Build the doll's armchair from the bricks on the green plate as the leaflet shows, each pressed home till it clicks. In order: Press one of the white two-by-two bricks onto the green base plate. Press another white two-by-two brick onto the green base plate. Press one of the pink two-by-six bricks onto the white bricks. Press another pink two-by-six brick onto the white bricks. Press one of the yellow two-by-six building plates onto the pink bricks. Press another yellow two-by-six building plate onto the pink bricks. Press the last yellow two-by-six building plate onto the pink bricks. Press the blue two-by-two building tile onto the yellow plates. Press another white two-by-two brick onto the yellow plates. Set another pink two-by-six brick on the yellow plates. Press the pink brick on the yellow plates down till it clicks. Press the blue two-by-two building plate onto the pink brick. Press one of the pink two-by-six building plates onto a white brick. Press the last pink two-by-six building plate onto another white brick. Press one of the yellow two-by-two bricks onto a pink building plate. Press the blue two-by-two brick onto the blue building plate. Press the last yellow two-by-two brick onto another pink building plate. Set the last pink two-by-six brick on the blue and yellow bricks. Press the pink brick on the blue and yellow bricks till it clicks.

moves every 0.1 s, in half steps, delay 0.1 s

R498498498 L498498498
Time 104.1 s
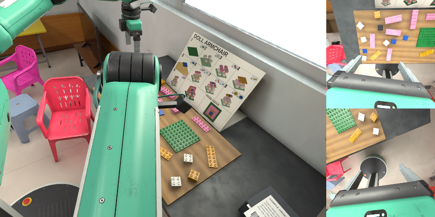C543 R491600309500600500540500408110e490559218 L474601437499600499540500408110e390558474

B503496500
L498498500 B510487500
B519475500
B527465500
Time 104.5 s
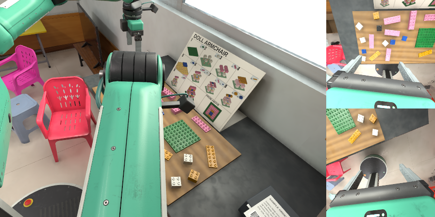C543 R494599308501600500540499408110e493559216 L477601436500600499540499408110e393558473

B533458500
B534456500
B532459500
B526467500
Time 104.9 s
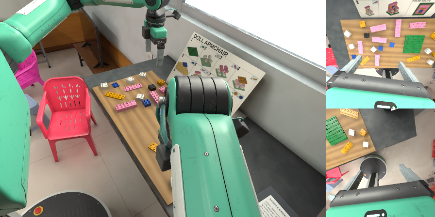C543 R516600296500600500540500408110e511560206 L499602423499600499540500408110e412558462

B518477500
B508489500
hold
hold
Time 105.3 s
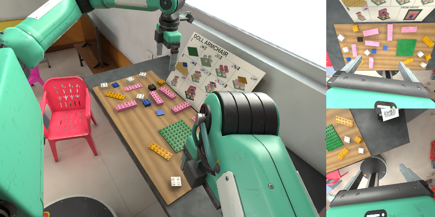C543 R525600290500600500540500408110e523559200 L508601418499600499540500408110e423558456

R496498502
hold
hold
hold
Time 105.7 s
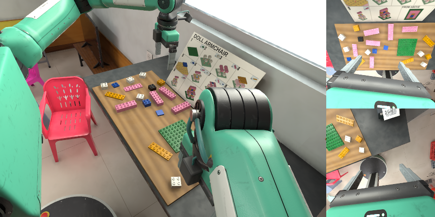C543 R524600291500600500540500408110e523559200 L507601419499600499540500408110e423558456

hold
hold
hold
R507498481 L491512517500508500460
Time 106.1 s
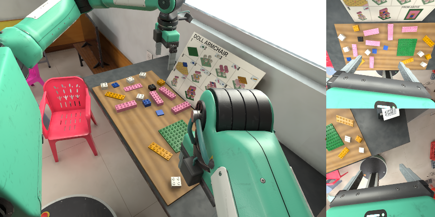C543 R524600291500600500540500408110e523559200 L507601419499600499540500408110e423558456

R515500463 L485524535500516500460
R520498446 L478536552500518500460
R523498436 L473542562500520500464
R525498432 L468550575500520500500
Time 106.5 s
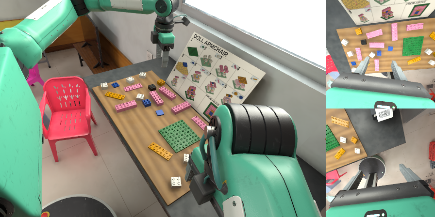C543 R527600282500600500540500408110e520562194 L504607428499600499530499405056e418562459

R525498434 L466556583502518500500e447532518
R522498444 L467558587502518500500e451524514
R515498457 L467558585500520500500
R508498477 L465558585500520500500
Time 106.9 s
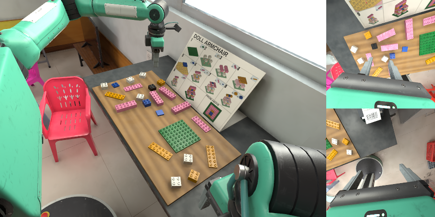C543 R533600269500600500540500408110e512567183 L497620445499600500515500401047e407569462

L465560587500518498500
L467558587502518498500
L467558585502520500500
R498500498 L468552577502520500500e476512502
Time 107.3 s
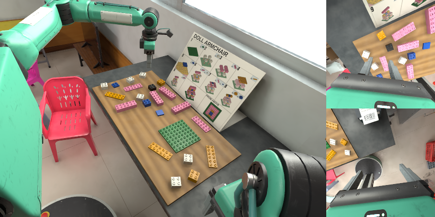C543 R533600268500600500540500408110e511568181 L490633464500600500501500400047e398576464

Re500494502 L471546566500518500500
L480538550500518500500
L487534533502518500500
L491520517502512500500
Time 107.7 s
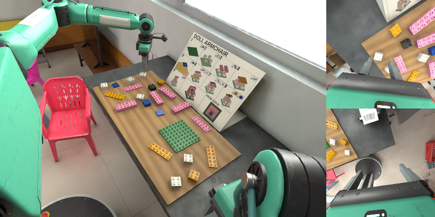C543 R533600268500600500540500408110e510567181 L484643478500600499487499401047e393578465

hold
hold
hold
hold
R498498498
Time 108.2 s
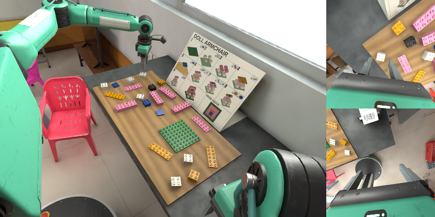C543 R533600268500600500540500408110e510567181 L484645479500600500483500401047e393579465

L498496496
R498498496
hold
R498498498
hold
L498500498
R498498498 L494514498500502498500
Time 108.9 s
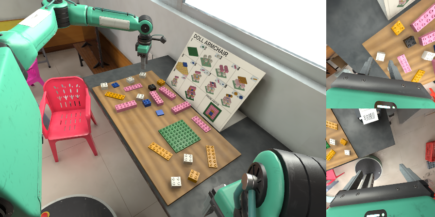C543 R533600268500600500540500408110e510568181 L484645479500600500483500401047e392579465

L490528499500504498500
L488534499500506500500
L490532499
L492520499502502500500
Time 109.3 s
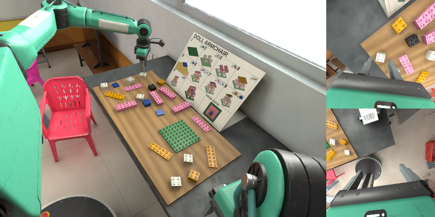C543 R533600268500600500540500408110e510568181 L482650479500600500481500402047e391581465

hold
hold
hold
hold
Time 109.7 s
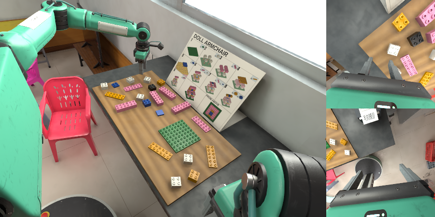C543 R533600268500600500540500408110e510568181 L481653479500600501480501402047e391581465

L487494487500516500490
L472488476500530500500
L459484467500536500500
L455482459500538500500
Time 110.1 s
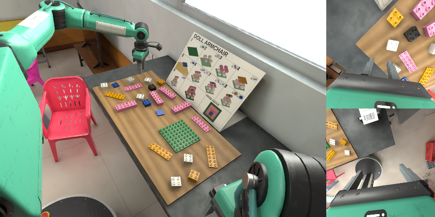C543 R533600268500600500540500408110e510568181 L479652476500600501469501405037e387582465

L452488456500538500500
L453498458498536500500
L463512469498536502500
L476520480500534502500
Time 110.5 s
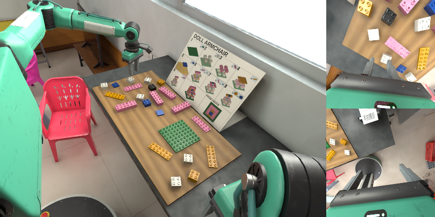C543 R533600268500600500540500408110e510568181 L469650468501600500444501417037e376582464

L489514489500522500500
L496504496
hold
hold
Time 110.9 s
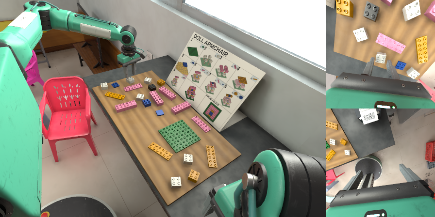C543 R533600268500600500540500408110e510568181 L466653465500600500431500428037e374583464

L498514498500498500510
L498528498
L498528498
L498522500
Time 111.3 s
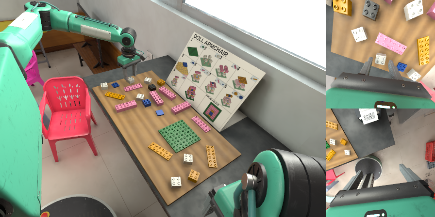C543 R533600268500600500540500408110e510568181 L466656465500600500431500427047e374584464

L498514500
L498506498
L500500498
hold
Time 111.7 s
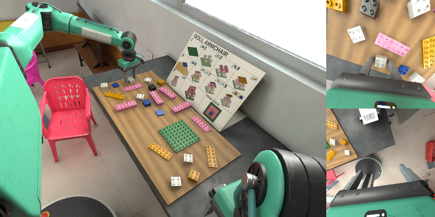C543 R533600268500600500540500408110e510568181 L466660465500600500431500427047e375584464

L500498500500500500460
L498498498500500500460
L498498498500500500462
hold
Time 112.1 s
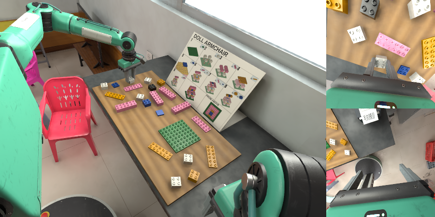C543 R533600268500600500540500408110e510568181 L466660465500600500431500427031e375584464

L498496498
L500480498
L502462494500496500500e502490502
L510456477500484500500e512486501
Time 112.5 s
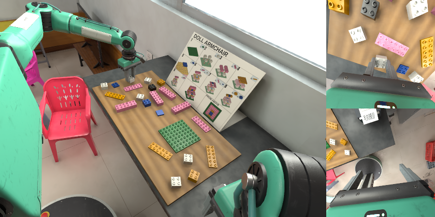C543 R533600268500600500540500408110e510568181 L466657465500600500432500427031e375584464

L524460454500472500500e528488502
L541474431500466500500e549494506
L551488414500464500500e567492505
L555496405500464500500
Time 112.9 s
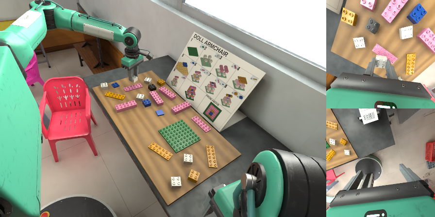C543 R533600268500600500540500408110e510567181 L473650454500600500449500414031e380582464

L555496403500466500500
L553496404500466500500
L553498404498464498500
L555498403498464498500e591492489
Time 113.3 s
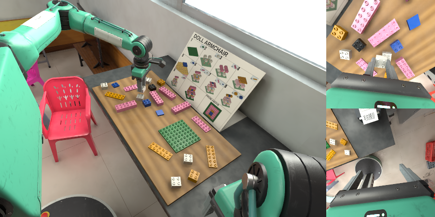C543 R533600268500600500540500408110e510567181 L485650433499600501473501404031e397581465

L555498403500464500500e595490485
L555498405500464500500e597494478
L555500405500464498500e596498472
L555498405500464498500
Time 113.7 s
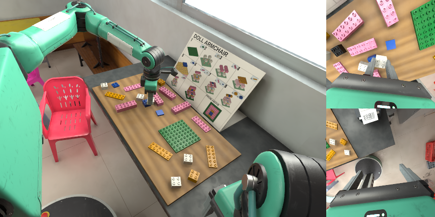C543 R533600268500600500540500408110e510568181 L497650413499600500499500400031e417579461

L555500405500464498500
L555500405498464498500
L553500408498464498500e592500449
L546504418500464500500
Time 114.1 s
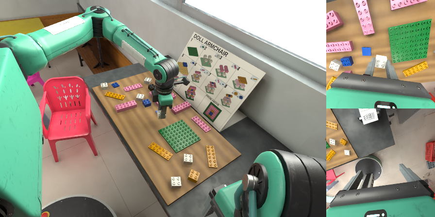C543 R533600267500600500540500408110e510568181 L510651392500600500526500404031e438580453

L537506435500464498500
L523516458500464498500
L512520477498468498500
L503514492498480500500
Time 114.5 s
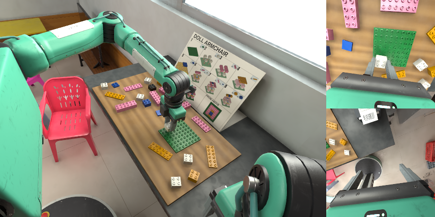C543 R534600267500600500540500408110e510568181 L517653379500600501551501414031e452581444

hold
hold
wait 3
L496500504
hold
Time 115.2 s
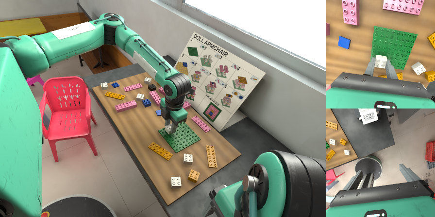C543 R533600267500600500540500408110e510568181 L518655379499600500556500417031e453582443

hold
hold
L494504500
L494510498
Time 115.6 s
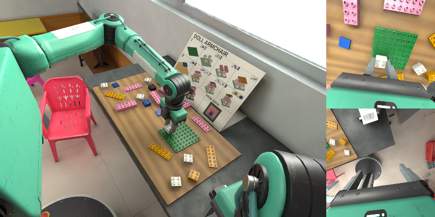C543 R533600267500600500540500408110e510568181 L517655379499600500556500417031e453582443

L494512498500500498500
L496510500
L500504502
L500500504
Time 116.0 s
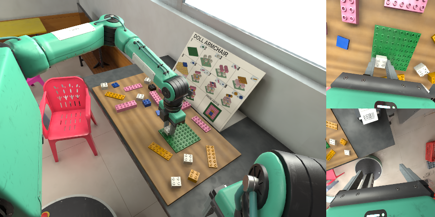C543 R533600267500600500540500408110e510568181 L517657379500600500556500417031e452584443

hold
L494500502
L492500499
L494500496
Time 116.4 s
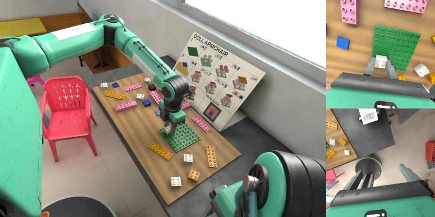C543 R533600267500600500540500408110e510568181 L517657379500600500556500417031e452584444

L498500496
L502500498
L502502500500500500500
L498504502
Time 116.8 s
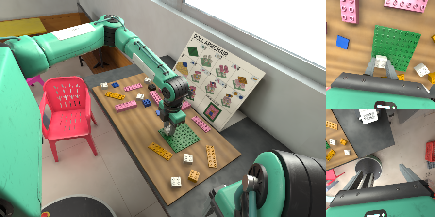C543 R533600267500600500540500408110e510568181 L517657379500600500556500417031e453584443

L498510502
L498518502
L498522502
L498522502
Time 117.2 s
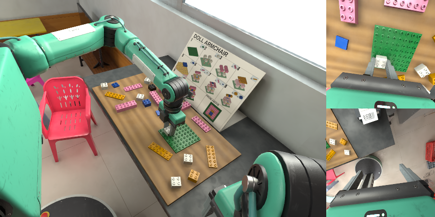C543 R533600267500600500540500408110e510567181 L517658379500600500556500417031e453584443

hold
hold
L498512502e504498498
L498502502500500500510
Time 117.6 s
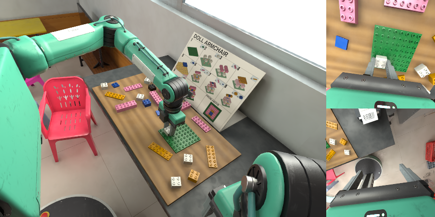C543 R533600267500600500540500408110e510567181 L517658379500600500556500417031e453585443

L496500502500500500509
hold
L496494500500500500500
L498490500
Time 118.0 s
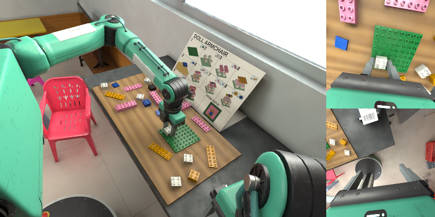C543 R534600267500600500540500408110e510568181 L517659379500600500556500417040e453584443

L498476500
L494460504500500500508
L479452516500502500500
L460456531500504500500
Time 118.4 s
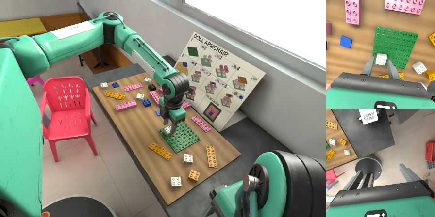C543 R534600267500600500540500408110e510568181 L516653379500600500556500417048e452581444

L440474551500506500500
L425492564500506500500e418494551
L419500569500506500500e410494549
L421500566500506500500
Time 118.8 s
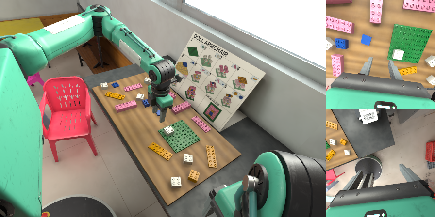C543 R533600267500600500540500408110e510568181 L503648391500600500552500415048e439578452

L421500566500506502500
L421502566500506502500
L421500566500506500500
L419500567500506500500
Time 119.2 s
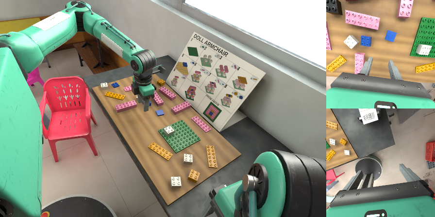C543 R533600267500600500540500408110e510568181 L486648405500600500548500412048e417579461

L419500567500506502500e389502517
L421500564500506502500e392502508
L423500564500506500500e390506501
L421502566500506500500e389508493
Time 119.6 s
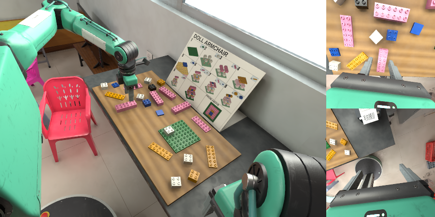C543 R533600268500600500540500408110e510567181 L469649420500600500544500410048e392580465

L421500566500506502500
L421500566500506502500
L421500564502506500500
L423500564502506500500
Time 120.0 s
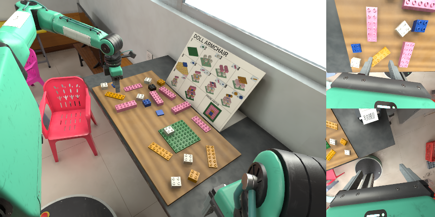C543 R533600268500600500540500408110e510567181 L452649434500600500540500408048e367583462

L428502560500506500500
L438504551500506500500
L455514538502506502500
L472524522502506502500
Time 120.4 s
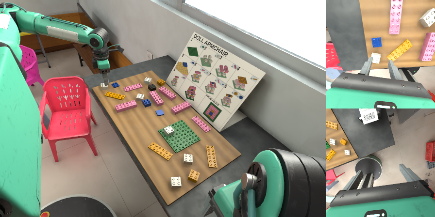C543 R533600268500600500540500408110e510567181 L437650446501600500535500406048e347585455

L487518511
L496504502500500500500
hold
hold
hold
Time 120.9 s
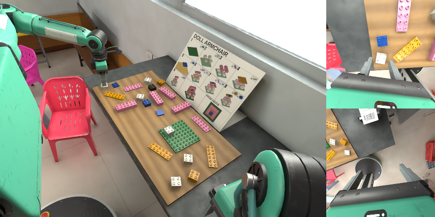C543 R533600268500600500540500408110e510567181 L435653449500600500533500406048e343585453

hold
L500498498
L500498496
hold
L500498498
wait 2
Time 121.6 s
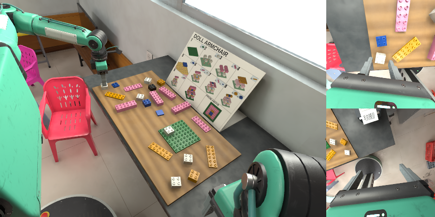C543 R533600268500600500540500408110e510567181 L435653448500600500533500406048e344585453

L496512498
L496526498
L496528498
L498522500
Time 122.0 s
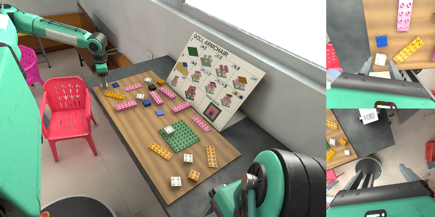C543 R533600268500600500540500408110e510567181 L435657448500600500533500406048e344585454

L498514500
L500506498
hold
L498498498
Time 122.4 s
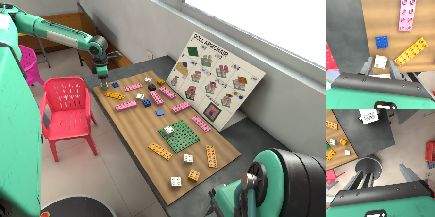C543 R533600268500600500540500408110e510567181 L435660448500600500533500406048e345585454

L498498498500500500460
L498498500500500500460
L498498500500500500464
hold
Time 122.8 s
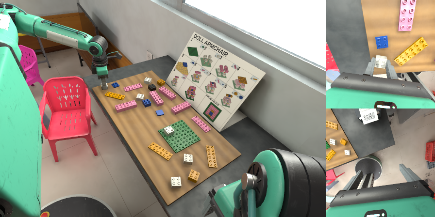C543 R533600268500600500540500408110e510567181 L435660448500600500533500406031e345585454

L500496498
L500480498
L504462496
L521456484500498500500
L542462471500496500500
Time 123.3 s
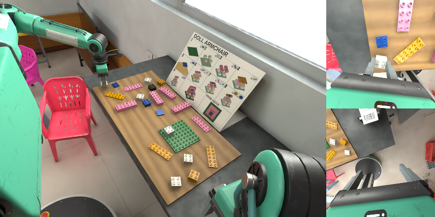C543 R533600268500600500540500408110e510567181 L435656448500600500534500406031e344585454

L565476455500494500500
L584488445500494500500
Re500500500 L590494441500494500500e617486537
L591494439500494500500
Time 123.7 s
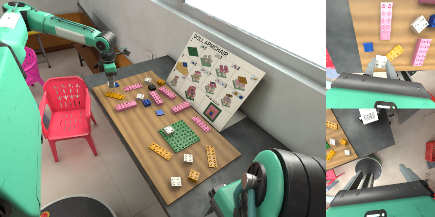C543 R533600268500600500540500408110e510567181 L449650440500600500537500407031e359584460

L591492439500494498500
L589494439500494498500
L589494439500494498500
L591494439500494498500
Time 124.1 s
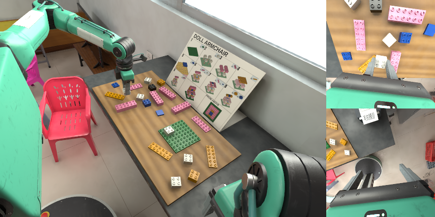C543 R533600268500600500540500408110e510567181 L469649427500600500541500409031e386581465

L591494439500494500500e621488488
L590494441500494500500e617486481
L592494441500494498500
L592494441500494498500
